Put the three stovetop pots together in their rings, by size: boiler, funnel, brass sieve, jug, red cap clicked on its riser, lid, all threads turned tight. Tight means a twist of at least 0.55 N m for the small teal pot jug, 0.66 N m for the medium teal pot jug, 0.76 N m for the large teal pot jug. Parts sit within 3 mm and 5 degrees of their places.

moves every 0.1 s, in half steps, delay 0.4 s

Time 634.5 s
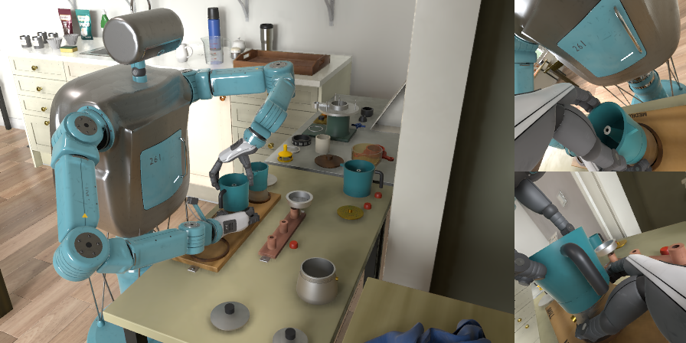C525 R480671543499530595600500501071t515502625i525585625m507590625e405639450 L479646543499600499600501504077t515501625i524409626m507410626e514591609

L498500501501578497500t499500500i500501500m500501500e474478450
L498498501501552497500t500501500i500499500m500499500e479466470
L498498501501526497500t499501500i500498500m500498500
L501486502t499500500i500498500m500498500
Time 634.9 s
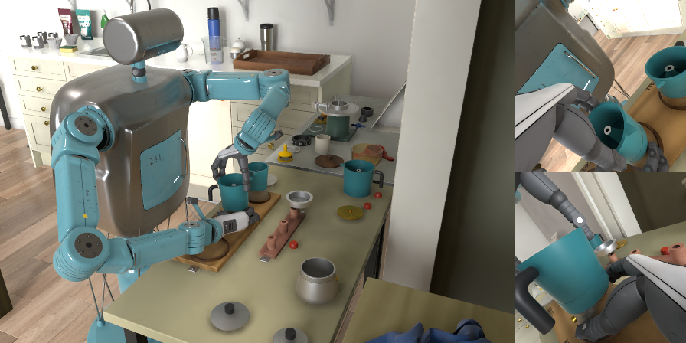C525 R480671543499530595600500501071t515502625i525585625m507590625e405639450 L479646543498600499574501433077t515502625i524409626m507410626e510592592

L501464502t499501500i500498500m500497500
L500460500499486498500t499504499i500492500m500490500
L500478500499464498500t499506499e508484521
L502496499500436500500t500503499m500493499e516494534
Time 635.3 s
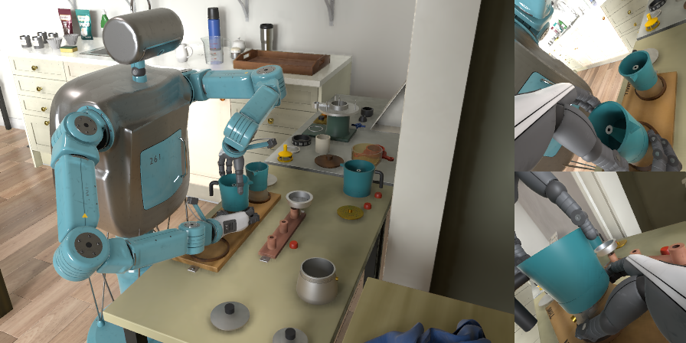C525 R480671543499530595600500501071t515502625i524585625m507590625e405639450 L479646543499600500543501410082t516505625i524407626m507408626e506588585

L501500497500410500500t501500500i499498500
L501500497500396500500t501497501
L501500497501392502500t500498501
L503500496501390502500e523498586
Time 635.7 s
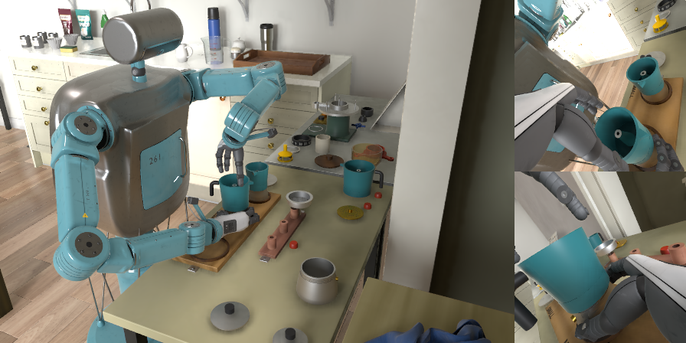C525 R480671543499530595600500501071t515502625i524585625m506590625e405639450 L478640543500600500553500415094t515509624i524400626m507400626e506585587

L503500496501390502500
L504500498500390500500e507474594
L504500498500392500500
L502500499500394500500e487444577
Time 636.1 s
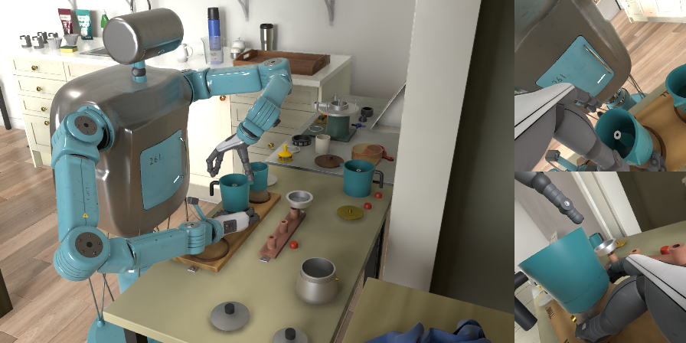C525 R480671543499530595600500501071t515502625i524585625m506590625e405639450 L479640543500600500596500471096t515509624i523398625m507398625e512586601

L502500499500400500500
L502498499500408500500e463406529
L502498499498422501500
L500504500498442501500t500498500i500502500m500502500
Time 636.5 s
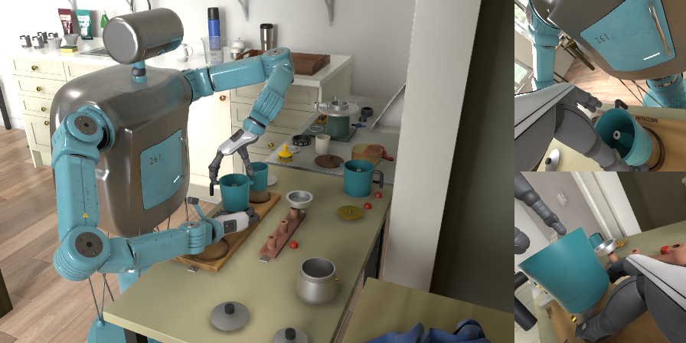C525 R480671543499530595600500501071t515502625i524585625m506590625e405639450 L479640542500600500587500550095t515508624i523398626m507398625e514581620

L500520500501468502500t500496501i500501500m500503500e476456478
L500532500t501500500i500499500m500501500e504502485
L500530500t500497500i501504500m500505500e514520491
L500520500t500502500m500505500e512518497
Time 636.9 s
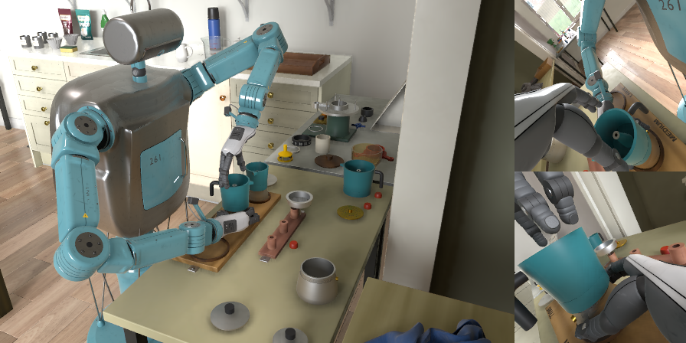C525 R480671543499530595600500501071t515502625i524585625m506590625e405639450 L480640542500600500537500593095t515508624i523398626m507398625e506562627

Li500504500m500505500
Li500503499m500505500
Li500503499m500505500
Li500504500m500505500
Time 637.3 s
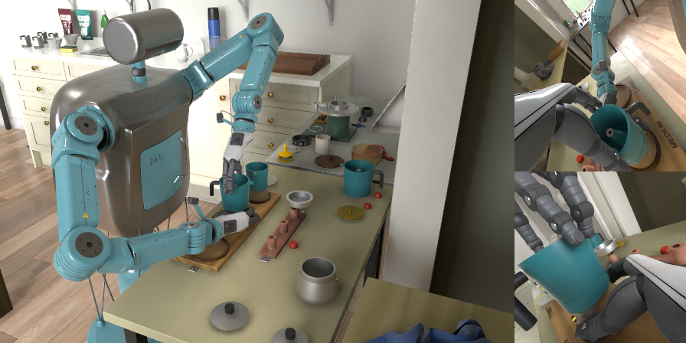C525 R480671543499530595600500501071t515502625i524585625m506590625e405639450 L480645542500600501524499597093t515507624i524399626m507400625e504558623

Li500506500m500505500
Li500506500m500505500
L500502500500506500500i500505500m499500500
Rt501541494 L500502500500524500500t500486503i500504501m500505500e525550515
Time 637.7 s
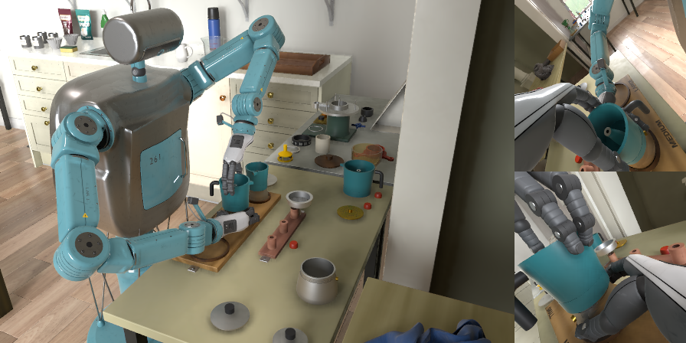C525 R480671543499530595600500501071t515502625i524585625m506590625e405639450 L480646542500600501524499597087t515509624i524406625m507407625e505559623

L498502501500542500500t500469503i499512500m500513498
L497502499498566501500t501453500i499520499m500521496e544616519
L496502497498588501500t501454499i498522499m500522496e540634492
L497502499498600501500
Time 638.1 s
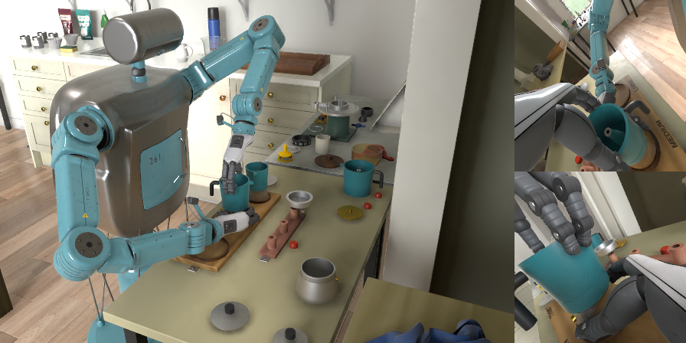C525 R480671543499530595600500501071t515502625i524585625m506590625e405639450 L480646542500600501525499597084t515510624i524410625m506410625e505560623

L496502500500606500500t501458499i498523499
L493502499500610500500t500458499e501540413
L494502501501612502500
L494502501500612500500e485512403
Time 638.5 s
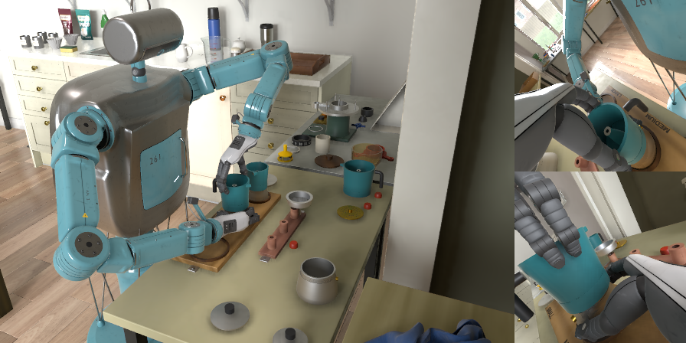C525 R480671543499530595600500501071t515502625i524585625m506590625e405639450 L480647542500600501565499576078t516503625i524410625m506410625e514582626

L494502501500612500500
L494502501500612500500e472492407
L496502502500610500500
L496502502500582500500
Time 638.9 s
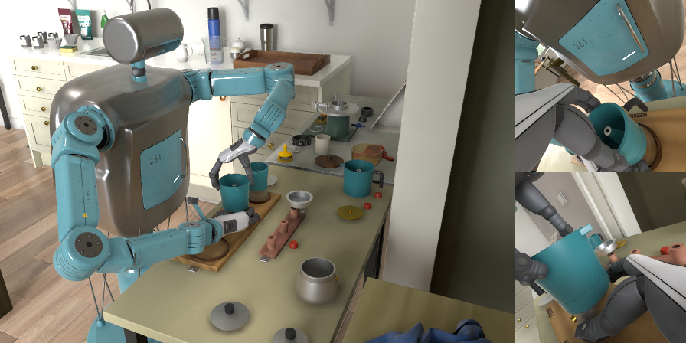C525 R480671543499530595600500501071t515502625i524585625m507590625e405639450 L479647543500600500600500507077t516503625i524410626m506410625e515593610

L496502500502540499500e489516472
Lt498458499i498523498e497530488
L497502499500514500500t499479502i499512500m500511499
L498502501500536500500t499500500i499500500m500501500
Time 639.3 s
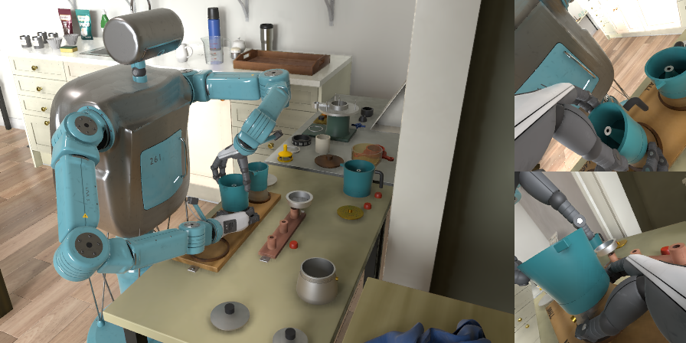C525 R480671543499530595600500501071t515502625i525585625m507590625e405639450 L479647543499600500574500433077t516503625i524410626m506411625e510592592

L497502499501542497500t500501500i500499500m500499500
L497500499t499501500i500498500m500498500
L497488499500506500500t499500500i500498500m500498500
L500464500t499500500i500498500m500497500
